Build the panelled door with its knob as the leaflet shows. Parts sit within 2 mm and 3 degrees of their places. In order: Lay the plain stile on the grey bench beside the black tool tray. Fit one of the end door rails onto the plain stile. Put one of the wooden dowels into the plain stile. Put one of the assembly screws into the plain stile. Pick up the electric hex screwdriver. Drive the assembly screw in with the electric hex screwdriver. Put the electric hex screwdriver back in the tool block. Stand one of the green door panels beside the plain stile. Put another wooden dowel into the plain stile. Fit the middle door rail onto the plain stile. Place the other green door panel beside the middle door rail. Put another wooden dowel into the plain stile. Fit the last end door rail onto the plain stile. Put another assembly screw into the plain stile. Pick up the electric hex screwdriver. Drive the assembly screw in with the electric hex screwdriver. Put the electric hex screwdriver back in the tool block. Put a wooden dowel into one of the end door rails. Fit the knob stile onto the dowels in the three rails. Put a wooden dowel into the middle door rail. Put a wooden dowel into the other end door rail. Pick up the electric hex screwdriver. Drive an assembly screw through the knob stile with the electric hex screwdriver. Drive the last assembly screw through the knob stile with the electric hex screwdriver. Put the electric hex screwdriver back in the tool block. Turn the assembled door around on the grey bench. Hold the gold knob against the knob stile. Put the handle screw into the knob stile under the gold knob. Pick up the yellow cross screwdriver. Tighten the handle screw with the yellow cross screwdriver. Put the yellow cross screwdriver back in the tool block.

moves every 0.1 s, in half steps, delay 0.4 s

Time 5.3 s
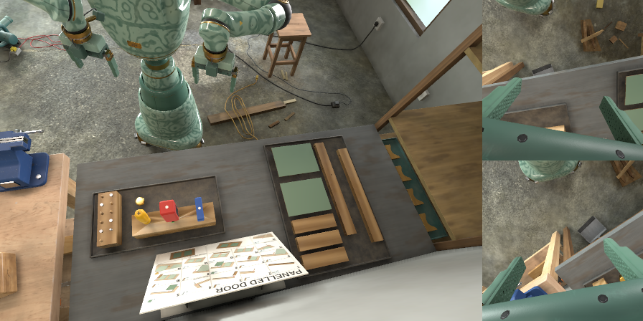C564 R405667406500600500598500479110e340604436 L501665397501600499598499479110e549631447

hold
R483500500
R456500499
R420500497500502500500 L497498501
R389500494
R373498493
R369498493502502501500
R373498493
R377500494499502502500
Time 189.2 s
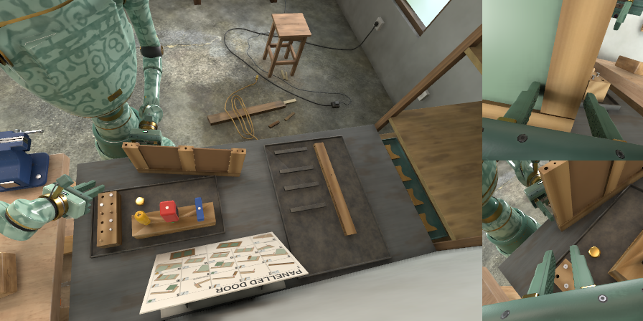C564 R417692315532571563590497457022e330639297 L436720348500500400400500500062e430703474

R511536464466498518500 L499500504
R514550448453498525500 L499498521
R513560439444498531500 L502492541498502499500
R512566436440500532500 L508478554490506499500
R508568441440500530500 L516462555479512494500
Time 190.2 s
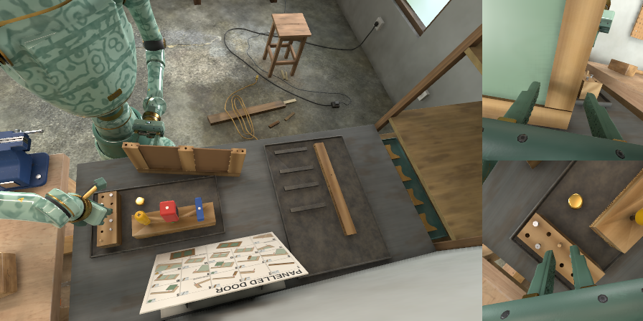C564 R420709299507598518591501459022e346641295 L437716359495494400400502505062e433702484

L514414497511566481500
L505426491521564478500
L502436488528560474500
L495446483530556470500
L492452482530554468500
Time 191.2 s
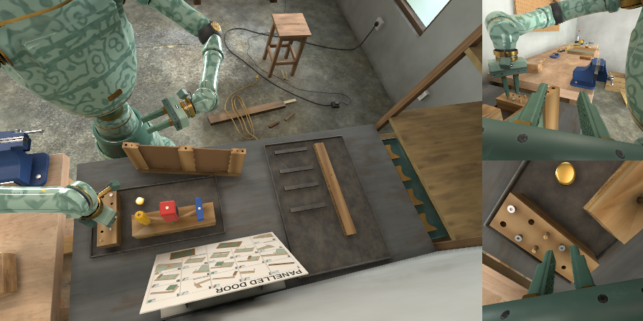C564 R420716295500600500591499459022e350643295 L446676361412510454456517588042e494664458

L480504478516522438500
L480512478511516434500
L482518479508510431500
L483522481503506431500e452414445
L486524485499502432500e448422449
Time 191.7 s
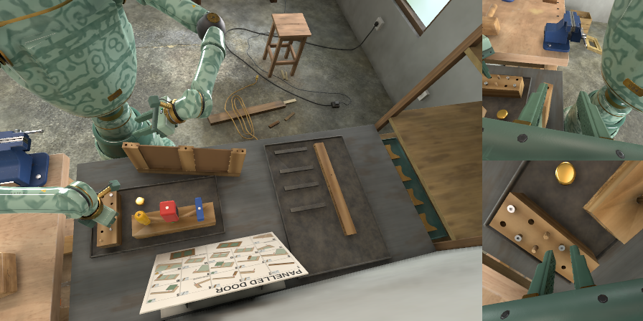C564 R420716295500600500591499459022e350643295 L442672355418556494495504600042e495637431

L488524487496498433500
L490522488496496439500
L493514489495496456500
L496510494497498473500
L498504499498498487500
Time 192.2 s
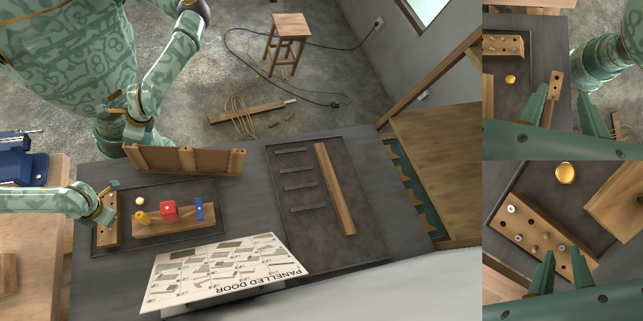C564 R420716295501600500591499459022e350643295 L437677350465594504504497600042e483614414

hold
hold
L499500502
hold
hold
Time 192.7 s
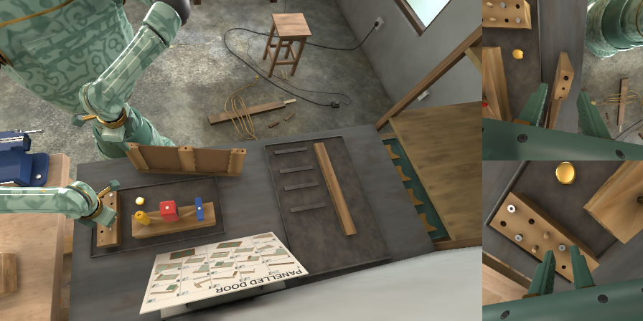C564 R420716295501600500591499459022e350643295 L436681347500600501500499600042e472606407

R497512501 L497516503
R496524501 L495532502498502499500
R496528499 L495540502
R498524499 L499540502
R499520502 L500538500
R501516503500500500478 L500536500
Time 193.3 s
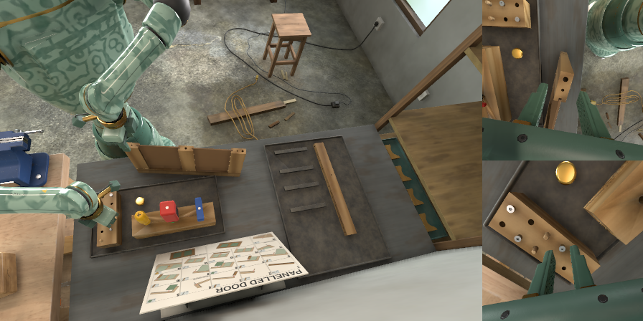C564 R420717295500600500591500459022e350644295 L435683348500600501500499600042e472606407

R500510500 L499530502
L499522502
L500512500
hold
hold
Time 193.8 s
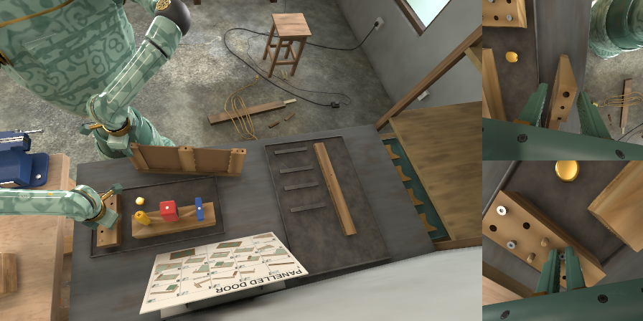C564 R420723295501600500591499459008e351646295 L435694348500600500501500600042e472613405

L500498500500500500460
L500498500500500500460
L500498500500500500470
hold
hold
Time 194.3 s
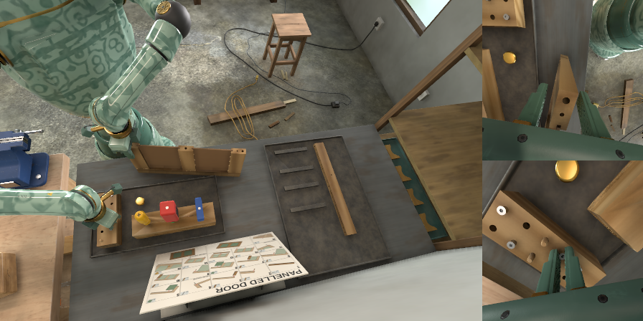C564 R420723295501600500591499459008e351646295 L435695348500600500501500600042e472614405

hold
L508484501500500506500
L517464500500500513500
R499504502499500502500 L532438501500500519500
L544420501499500525500
L558410499500500530500
